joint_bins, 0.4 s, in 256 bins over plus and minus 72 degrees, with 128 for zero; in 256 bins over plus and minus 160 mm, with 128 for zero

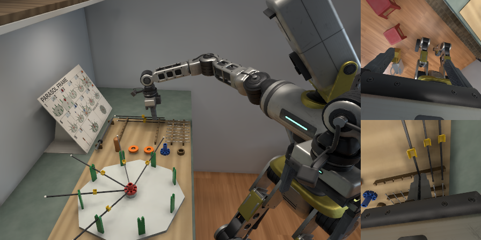R joints 58 90 -74 69 97 -83 5, 293 -631 75, -12 6 -99, -45 -89 0, 2. L joints 119 58 -82 129 123 -104 77, 282 199 322, 0 0 -100, 0 -100 0, 110. Torso joints 367. Base. Camera 650 372 701, -38 -77 -52, -90 43 3

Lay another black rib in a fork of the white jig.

136 130 141 151 120 111 128 1 128 128 128 128 128 128 128 255 128 128 128 128
